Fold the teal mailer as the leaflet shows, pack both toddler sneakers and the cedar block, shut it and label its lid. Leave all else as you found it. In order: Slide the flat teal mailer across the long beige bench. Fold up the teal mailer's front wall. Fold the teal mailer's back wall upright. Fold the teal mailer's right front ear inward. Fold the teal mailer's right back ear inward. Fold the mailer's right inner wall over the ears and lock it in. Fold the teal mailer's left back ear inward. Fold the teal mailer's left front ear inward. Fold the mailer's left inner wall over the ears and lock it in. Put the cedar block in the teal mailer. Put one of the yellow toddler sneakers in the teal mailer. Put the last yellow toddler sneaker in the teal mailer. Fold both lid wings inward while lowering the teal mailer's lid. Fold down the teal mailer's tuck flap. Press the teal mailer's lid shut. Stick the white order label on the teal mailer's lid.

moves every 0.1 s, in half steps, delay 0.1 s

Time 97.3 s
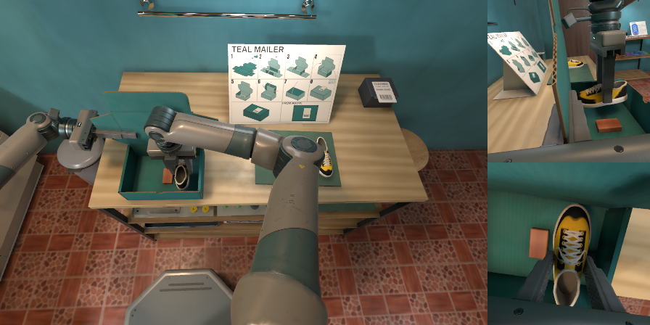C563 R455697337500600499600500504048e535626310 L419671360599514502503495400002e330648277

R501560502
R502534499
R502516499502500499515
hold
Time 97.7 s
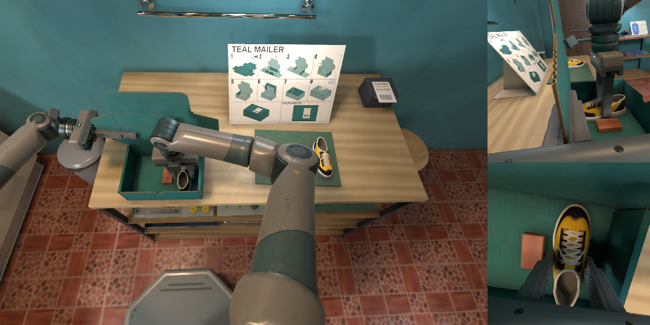C563 R455705337500600500600500504056e535629309 L419671360599515503504495400002e330647277

L500496497500500497500
hold
hold
hold
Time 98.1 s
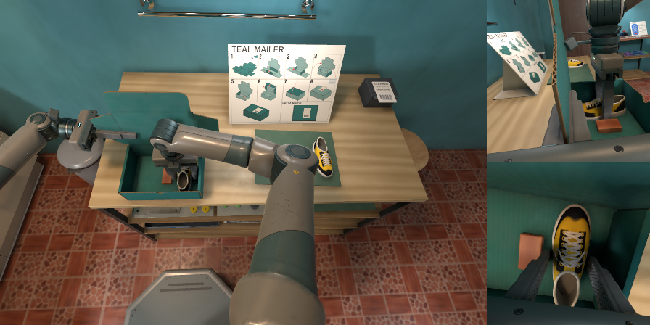C563 R455705337501600500600499504063e534629309 L419671360599514503503495400002e330648277

L503496498
hold
R503498498
R504498499
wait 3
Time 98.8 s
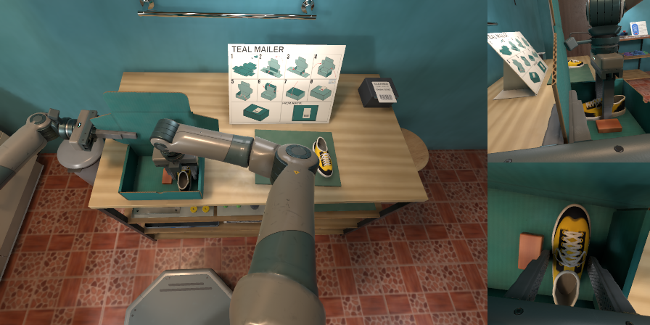C563 R455705337501600500600499504063e535629309 L419671360599514503503495400002e330648277

R502454499
R503408498
R503370498
R509364496e516436525
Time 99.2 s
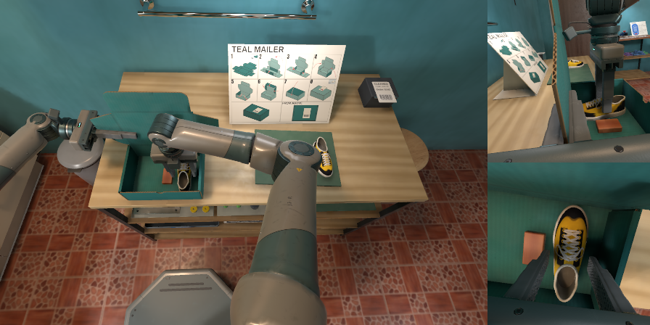C563 R455691337500600501600500504063e536624311 L419671360599514503503495400002e330648277

R532376499e533434518
R561394502e556438505
R596430505498498501500e584452485
R621462504
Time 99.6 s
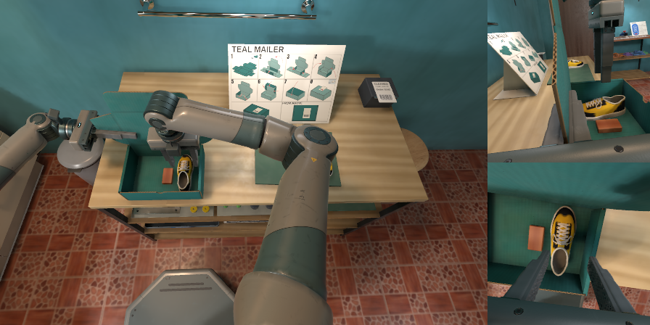C563 R463676337500600501600500504063e544614312 L419671360599514503503495400002e330648277

R635486506
R639496506500498500504
R642500509499496498500
R642500509
